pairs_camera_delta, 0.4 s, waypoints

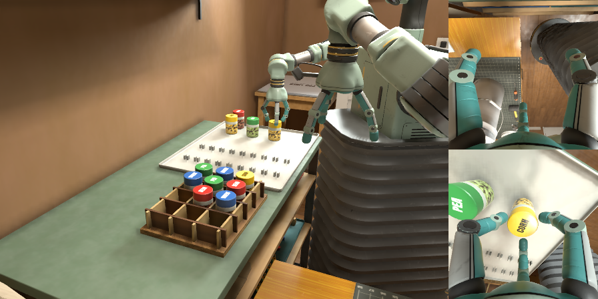R 225 -130 1660, 0 93 37, 84 20 -51, 59, tips 0 -38 146, 33 19 146, -32 19 146. L 238 -43 820, 0 93 37, -8 -37 92, 142, tips 0 82 147, 71 -41 147, -71 -41 147. Base. Camera 594, 0 -93 -37

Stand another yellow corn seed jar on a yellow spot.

R: position x=-1 y=+13 z=+6 rotation rx=+0.0 ry=-0.4 rz=+0.0 grip=-24 thumb thumb_x=+0 thumb_y=+20 thumb_z=-6 index index_x=-26 index_y=-15 index_z=-10 middle middle_x=+25 middle_y=-15 middle_z=-10 | L: position x=+0 y=+0 z=+0 rotation rx=+0.0 ry=+0.0 rz=+0.0
